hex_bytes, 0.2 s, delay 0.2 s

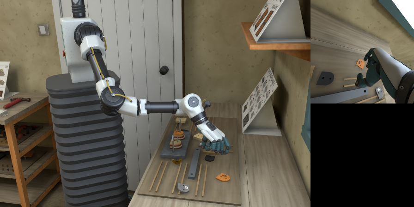R 216 596 1098, 0 100 1, 78 0 -63, 30, tips 16 16 107, 16 78 108, 6 43 74, -10 40 66, -21 39 59. Base. Camera 1486, -1 32 95, 100 4 0

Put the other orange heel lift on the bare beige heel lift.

7AE8BB8C58077EE849AF3800800800800800800800800800800800800800800800800800800
